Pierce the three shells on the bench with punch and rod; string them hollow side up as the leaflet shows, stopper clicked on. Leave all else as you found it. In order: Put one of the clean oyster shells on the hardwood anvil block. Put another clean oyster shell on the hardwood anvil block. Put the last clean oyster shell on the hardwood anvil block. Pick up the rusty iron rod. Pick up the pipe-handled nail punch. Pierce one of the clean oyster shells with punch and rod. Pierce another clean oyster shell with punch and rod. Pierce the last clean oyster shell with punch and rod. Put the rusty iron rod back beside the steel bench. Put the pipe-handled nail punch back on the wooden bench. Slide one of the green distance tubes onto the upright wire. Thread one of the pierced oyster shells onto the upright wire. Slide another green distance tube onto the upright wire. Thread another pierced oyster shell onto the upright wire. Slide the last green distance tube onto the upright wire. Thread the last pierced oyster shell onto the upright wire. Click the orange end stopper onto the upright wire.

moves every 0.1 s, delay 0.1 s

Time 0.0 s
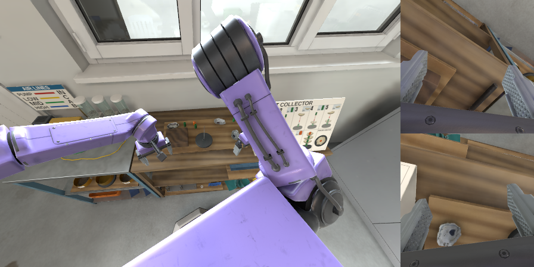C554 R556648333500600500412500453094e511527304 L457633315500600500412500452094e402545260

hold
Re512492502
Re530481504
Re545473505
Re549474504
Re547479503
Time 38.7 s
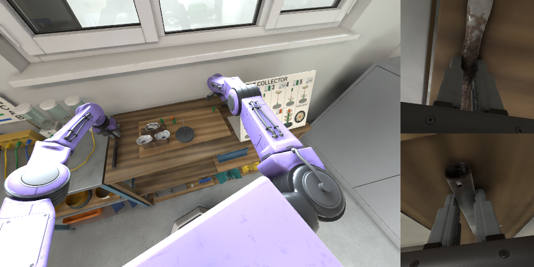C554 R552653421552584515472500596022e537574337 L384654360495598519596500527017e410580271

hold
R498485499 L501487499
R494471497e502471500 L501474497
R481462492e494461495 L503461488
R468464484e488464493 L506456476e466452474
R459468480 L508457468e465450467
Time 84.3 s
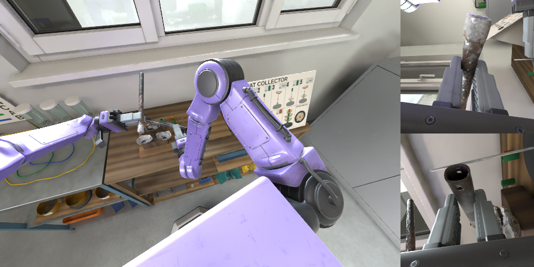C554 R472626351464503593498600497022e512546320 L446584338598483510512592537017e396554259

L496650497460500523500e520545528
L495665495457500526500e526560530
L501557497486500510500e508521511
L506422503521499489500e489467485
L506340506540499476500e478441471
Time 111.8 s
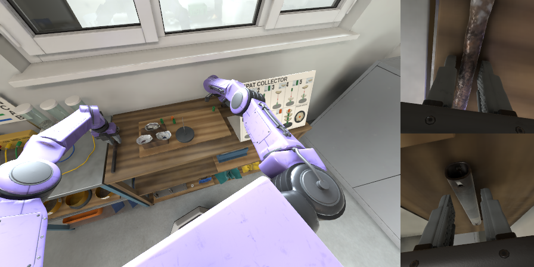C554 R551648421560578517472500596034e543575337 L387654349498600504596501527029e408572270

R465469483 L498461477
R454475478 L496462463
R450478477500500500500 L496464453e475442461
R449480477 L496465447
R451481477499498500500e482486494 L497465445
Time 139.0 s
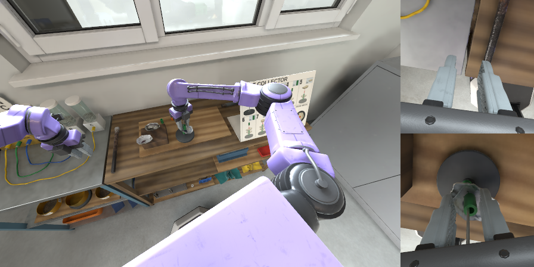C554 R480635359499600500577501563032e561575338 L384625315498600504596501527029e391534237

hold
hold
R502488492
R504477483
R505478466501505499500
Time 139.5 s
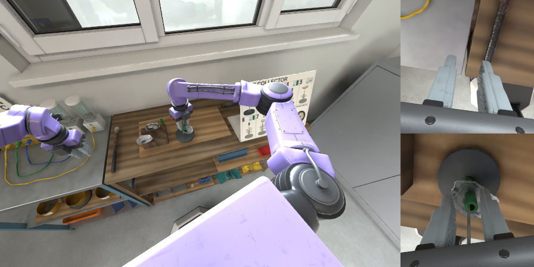C554 R480631356499600500577501563032e563573337 L384625315498600504596501527029e391534237

R503488454502512499500e508489498
R493497455503521498500e494490500 Le501499500
R483498466504528498540e480490502
R475498478504531498500
R473499484505532498500
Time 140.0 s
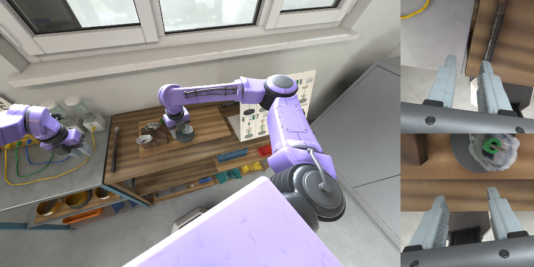C554 R476628340502600505593496535072e559567338 L383625315498600504596501527029e391533238

R472498487505532499500
R471498489505533499500
R471498490505533499500e461485494
R470498492505532499500e460487492
R470498494505532499500e460488490
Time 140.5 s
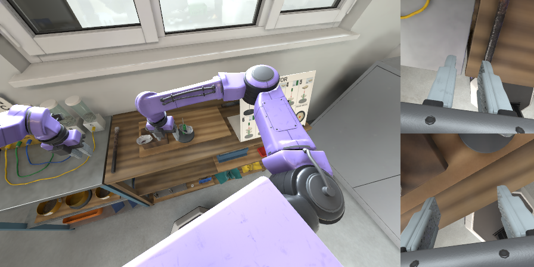C554 R464627336508599510599493489072e544560337 L383625315498600504596501527029e391533238

R469497496505532499500e459487487
R469497498505532499500e459490485
R468497500505532499500
R467497503505532499500
R467498506505532499500
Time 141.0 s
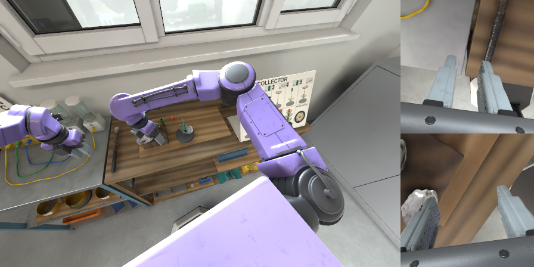C554 R448626335517598511578494437072e521555329 L384625315498600504596501527029e391533238

R466498509505532499500
R465498512505532499500
R464498512505531499500
R466498512505529499500
R477499507504521500500
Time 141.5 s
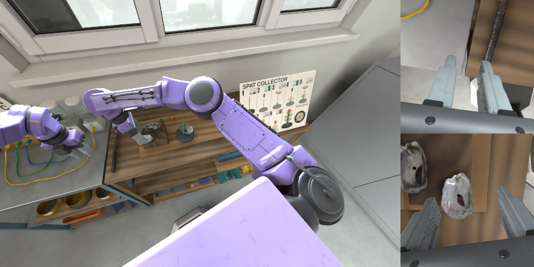C554 R433625340524597508538498407072e500560314 L384625315498600504596501527029e391533238

R489500503
R498500501
hold
hold
R499518503500501500500
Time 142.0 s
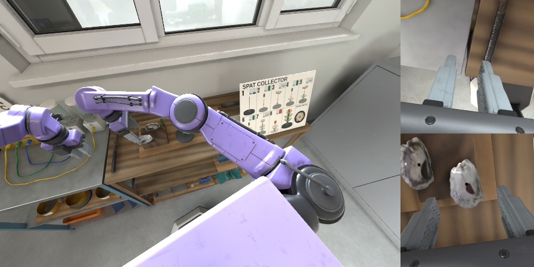C554 R430625341525597508529500404072e495563310 L383625315498600504596501527029e391533238

R499535505500502500500
R499543504
R500536503
R500521500
R500509500
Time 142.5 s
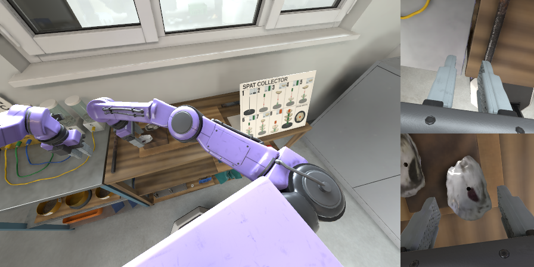C554 R430639342525597507527500404072e493572308 L384625315498600504596501527029e391533237

hold
hold
hold
R500500500500500500474
hold
hold
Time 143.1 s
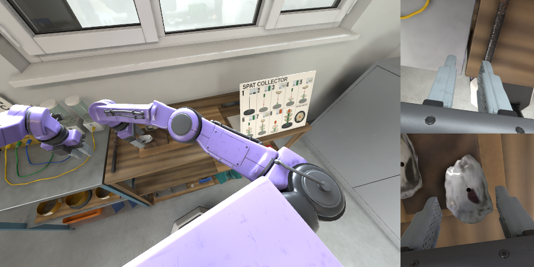C554 R429640342525597507527500404052e493573308 L384625315498600504596501527029e391533238

hold
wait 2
R503485502e507491508
R509469505500499500500e515477517
R523455513500498500500e530461530
R537452519500496500500e542454535
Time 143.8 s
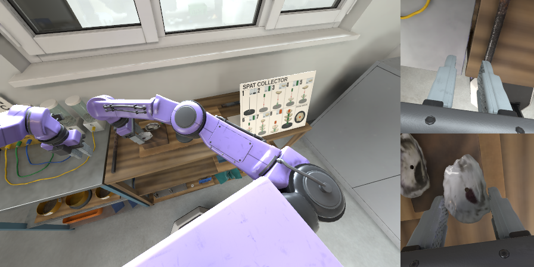C554 R433631344525597508529501404052e498565314 L384625315498600504596501527029e391533238

R548452524499496500500e551454535
R553456527499495499500e554462530
R557465529499495499500e556470526
R560474531499495499500e558478523
R564485533499494499500e560486521
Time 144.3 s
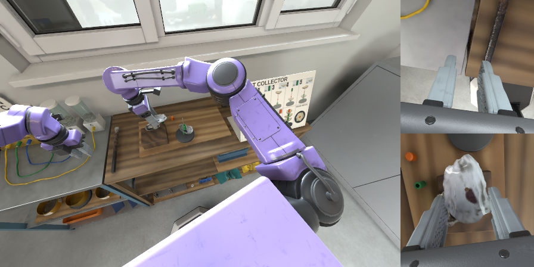C554 R456613356523597510536501407052e523548328 L384625315498600504596501527029e391533238

R562493532499494499500e557493517
R543499522
R521500510
hold
hold
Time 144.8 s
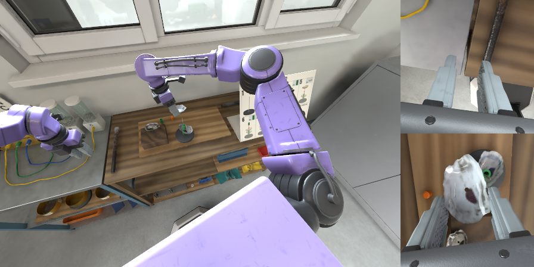C554 R472611364523597510541500409052e538547332 L383625315498600504596501527029e391533237

hold
hold
hold
R501500501
hold
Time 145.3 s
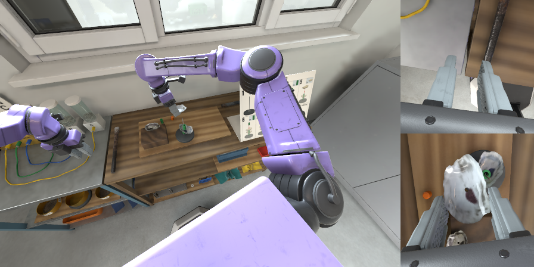C554 R473611364524597510541500409052e539547332 L383625315498600504596501527029e391533238

hold
hold
R507501489
R513503480
R514506478
R509508486500500500500
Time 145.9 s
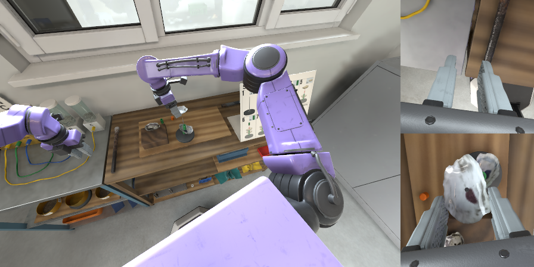C554 R476612360523597511541500409052e543545332 L384625315498600504596501527029e391533238

R504511493
R501512498e501507503
R500513500e500509504
R500512500
R500508500
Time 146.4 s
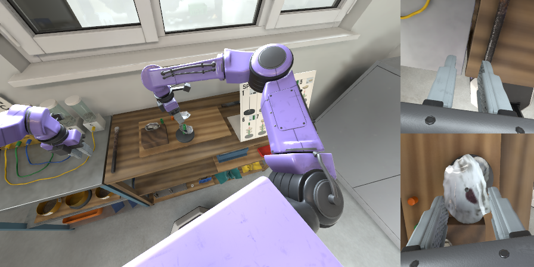C554 R477617357524597510541500409052e544547333 L384625315498600504596501527029e391533238

hold
hold
hold
hold
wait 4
R499513499
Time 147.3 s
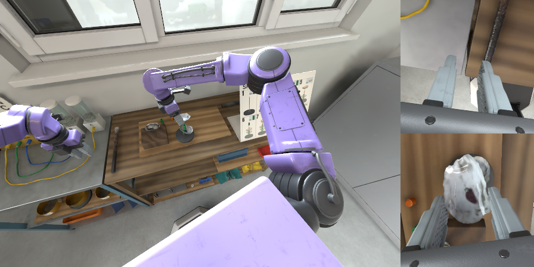C554 R477619357524597511541500409052e544548333 L384625315498600504596501527029e391533238

R499526499
R500531499
R500525500
R500514500
R500506500500500500513
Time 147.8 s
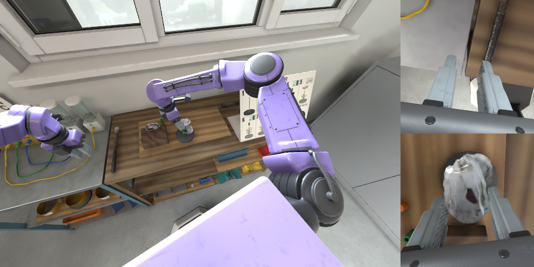C554 R477629357524597511541500409052e542552334 L384625315498600504596501527029e391533237

hold
hold
hold
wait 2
R499484499500499500500e503496499
R497470498500496500500e504490497
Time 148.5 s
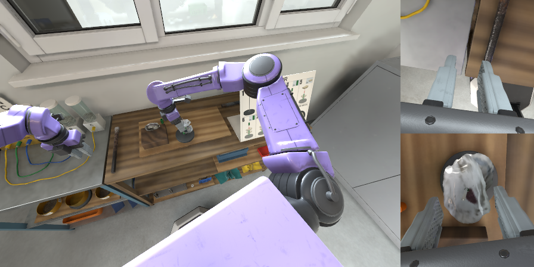C554 R477630357524597510541500409065e542552334 L384625315498600504596501527029e391533238

R490460495500487501500
R482462493499477501500
R473472496499470501500
R467485504499468501500
R463506519499468501500e477525504
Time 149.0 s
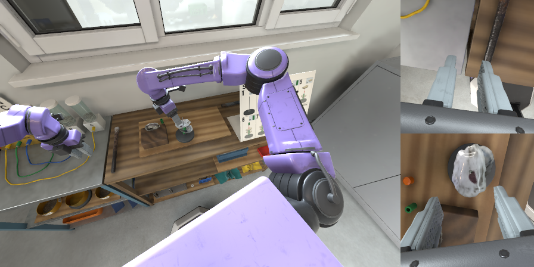C554 R470614356518597516566500424065e540548333 L383625315498600504596501527029e391533238

R461523532499469501478
R462538542499472501500
R463544546499475502500
R465546547500478502500
R467544545500480502500
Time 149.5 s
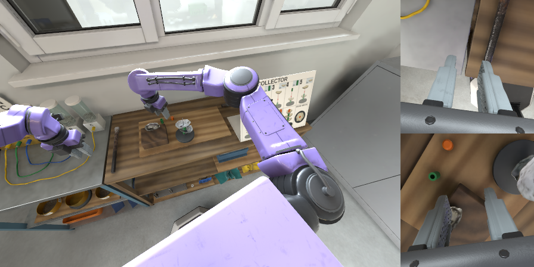C554 R453627371509598519592499461043e524566332 L384625315498600504596501527029e391533237

R477532532501486502500
R489517516
R497504505502498501500
hold
hold
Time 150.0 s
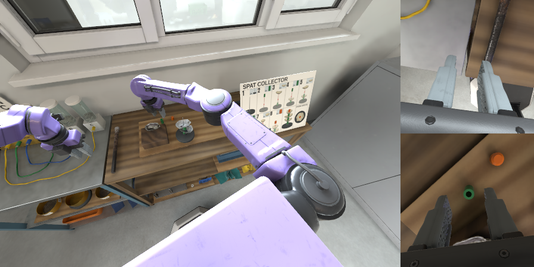C554 R445637382505598520597500476043e514573328 L384625315498600504596501527029e391533238

R499514502
R499528503
R500534502
R500528501
R500516500
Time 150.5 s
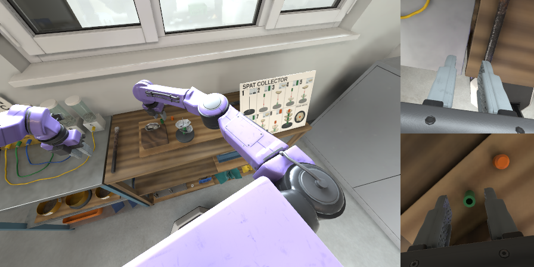C554 R445646382505598520597500475043e512579326 L384625315498600504596501527029e391533237

R500507500
hold
hold
hold
R500500500500500500468
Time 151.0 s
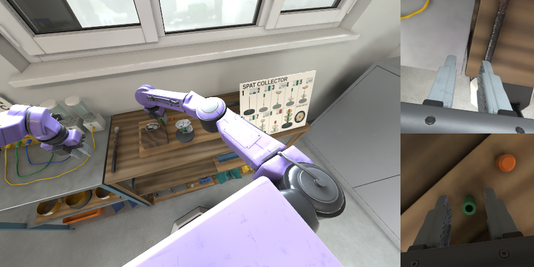C554 R445649383505598520597500475043e511579326 L384625315498600504596501527029e391533238

hold
hold
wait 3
R503484498e511494508
R506467496
R514452492500501500500
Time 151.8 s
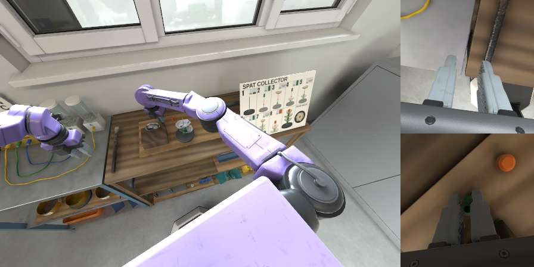C554 R446646382505598521597500475015e515577328 L384625315498600504596501527029e391533237

R521448487500502500500
R526447484e542466517
R528447482499503500500e540469513
R531449481
R534452479499503499500
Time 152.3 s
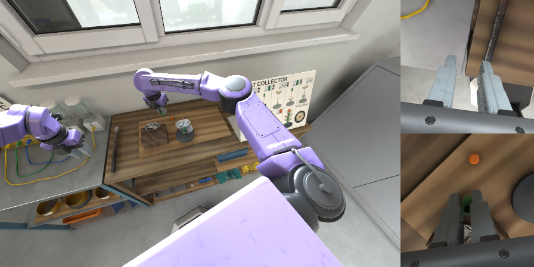C554 R455623376504598521596502473015e533562335 L383625315498600504596501527029e391533238

R538458476499504499500
R543467473499505499500
R547480471498505499500e549483499
R547493470498504499500e548491498
R536507478498503499500e535500499
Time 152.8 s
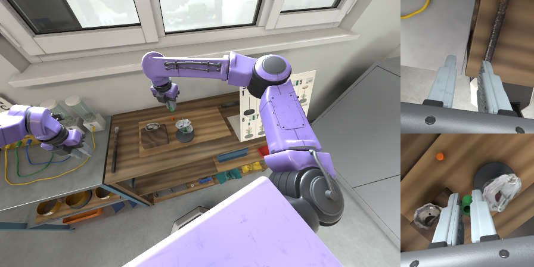C554 R473607364505598521594502467015e555552335 L384625315498600504596501527029e391533238

R521515487499502499500e520504500
R508518495e507508502
R502516498
R501515500
R501513500
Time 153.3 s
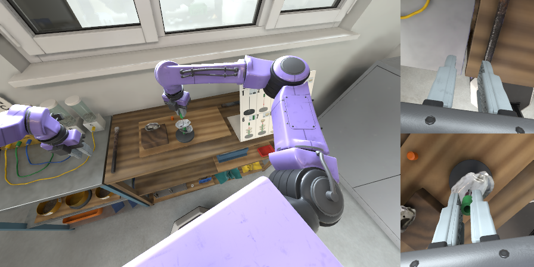C554 R481613359507598520594500465015e560555335 L384625315498600504596501527029e391533238

R501510499
hold
hold
hold
R499512501
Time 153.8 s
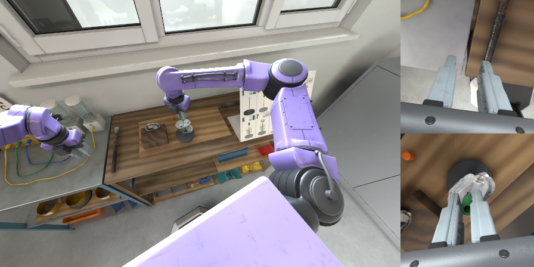C554 R481617359507598520594501465015e560556336 L384625315498600504596501527029e391533238

R499523501
R499528501
R500522500
R500512500
R500505499500500500518
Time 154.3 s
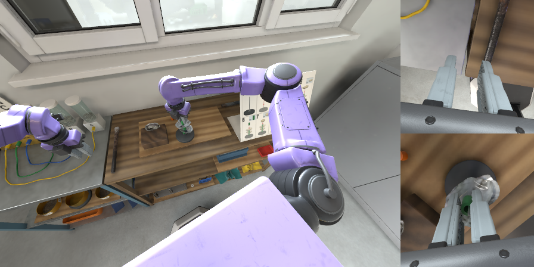C554 R480626360507598520594500465015e559559336 L384625315498600504596501527029e391533237

hold
R500500500
hold
hold
hold
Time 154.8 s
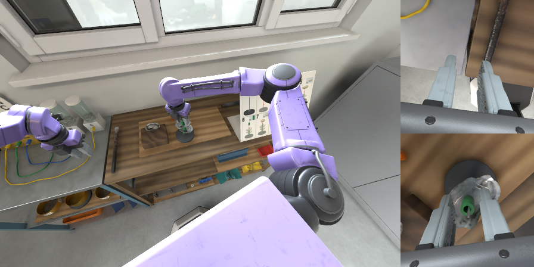C554 R480626360507598519594500465033e559559337 L384625315498600504596501527029e391533238

R499485499500503501500e501496499
R498471499499508502500e501488497
R494467498498517504500e497483496
R492476497497526506500e494486497
R490485497497532507500
R489489497496534508500
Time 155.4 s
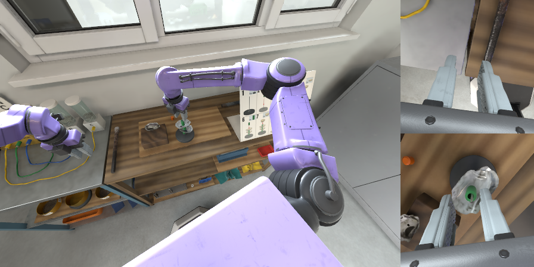C554 R479616359506598517586504449033e558555336 L383625315498600504596501527029e391533238

R489491497496534508500
R489492496496533508532
R488492497496533507500e494493498
R488493497495533507522e495494498
R488494498495534507500e494494498
